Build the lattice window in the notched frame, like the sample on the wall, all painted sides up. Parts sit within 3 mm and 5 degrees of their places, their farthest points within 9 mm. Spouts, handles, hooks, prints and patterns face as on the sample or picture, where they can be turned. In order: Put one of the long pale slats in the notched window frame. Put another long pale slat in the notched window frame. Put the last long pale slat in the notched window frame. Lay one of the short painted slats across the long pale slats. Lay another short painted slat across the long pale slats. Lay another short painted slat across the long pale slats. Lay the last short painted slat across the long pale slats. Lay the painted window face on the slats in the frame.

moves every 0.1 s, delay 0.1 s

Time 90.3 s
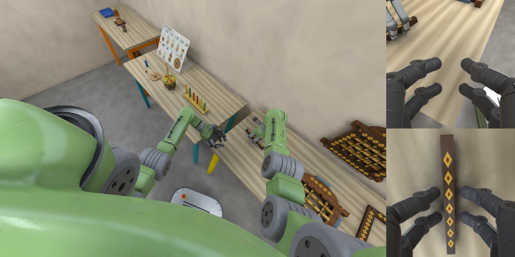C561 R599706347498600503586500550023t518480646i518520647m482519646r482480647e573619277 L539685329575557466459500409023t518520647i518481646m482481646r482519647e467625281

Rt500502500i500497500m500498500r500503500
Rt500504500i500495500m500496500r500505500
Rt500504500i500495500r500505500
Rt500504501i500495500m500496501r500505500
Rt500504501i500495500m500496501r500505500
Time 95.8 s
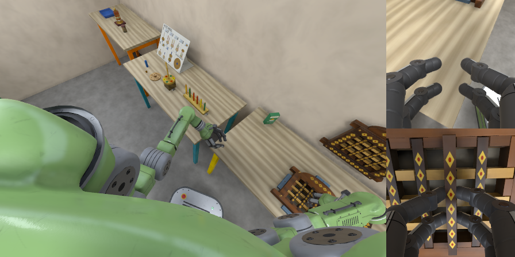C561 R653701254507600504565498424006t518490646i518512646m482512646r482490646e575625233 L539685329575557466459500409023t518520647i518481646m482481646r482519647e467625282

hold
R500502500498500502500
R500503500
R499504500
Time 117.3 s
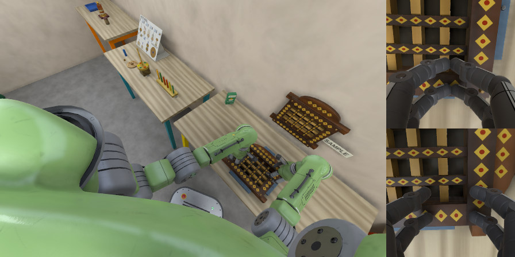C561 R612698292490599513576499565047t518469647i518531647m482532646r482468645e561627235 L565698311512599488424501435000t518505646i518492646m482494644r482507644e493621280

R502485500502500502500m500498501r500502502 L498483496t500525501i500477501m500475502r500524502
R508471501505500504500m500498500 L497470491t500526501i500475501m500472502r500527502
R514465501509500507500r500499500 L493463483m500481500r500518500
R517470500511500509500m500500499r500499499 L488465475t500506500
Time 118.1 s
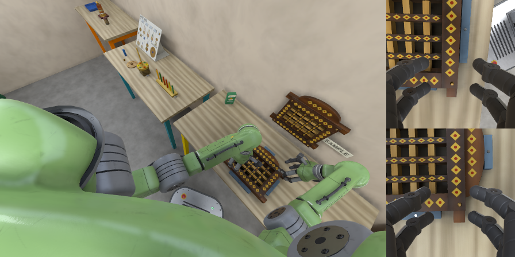C561 R620682294474592530576500566047t518469647i518531647m482531646r482469647e569621237 L559679298512598487424501435053t518534647i518466647m482466647r482534647e482615272

R510491501506500505500 L493487484t500499500r500499500
R504495499503500502500 L496493492
hold
hold
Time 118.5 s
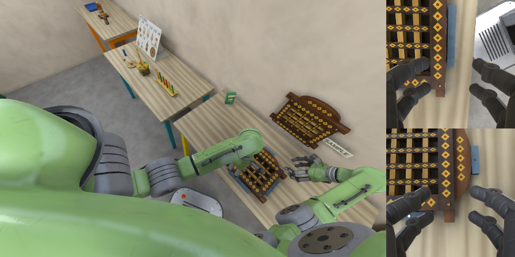C561 R624678294467586538575500566047t518469647i518531647m482531647r482469647e575619238 L556673291512598487424500435051t518534647i518467647m482466647r482534647e478613268

hold
hold
L499500499
L499501499
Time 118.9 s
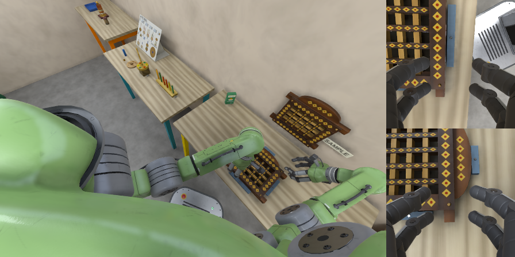C561 R625678294467587538575500566047t518469647i518531647m482531647r482469647e575619238 L557673291511598487424500435051t518533647i518467647m482466647r482533647e478613268

hold
hold
R499499500
hold
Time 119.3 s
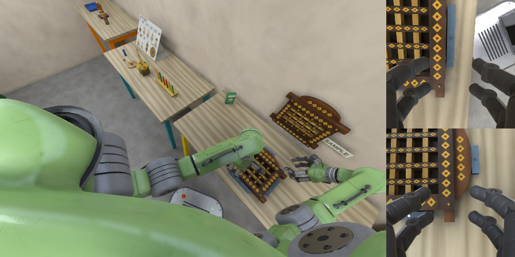C561 R625678294467587538575500566047t518469647i518531647m482531647r482469647e575619238 L557674291511598487424500435051t518533647i518467647m482466647r482533647e479613269

hold
hold
hold
hold
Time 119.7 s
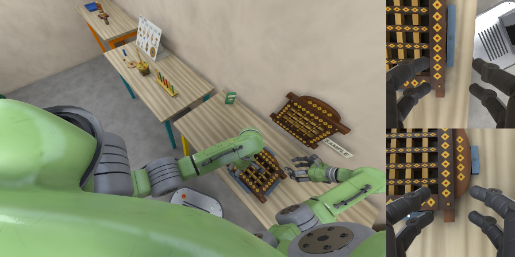C561 R625678294467587538575500566047t518469647i518531647m482531647r482469647e575619238 L557674291511598487424500435051t518533647i518467647m482466647r482533647e479613269

hold
hold
hold
hold
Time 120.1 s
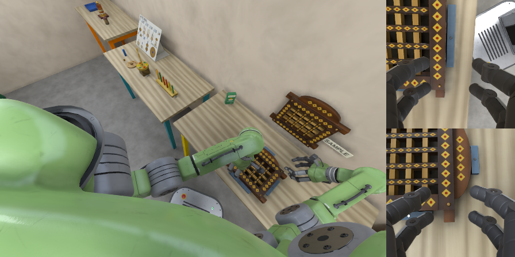C561 R625678294467587538575500566047t518469647i518531647m482531647r482469647e575619238 L557674291511598487424500435051t518533647i518467647m482466647r482533647e479613269

done
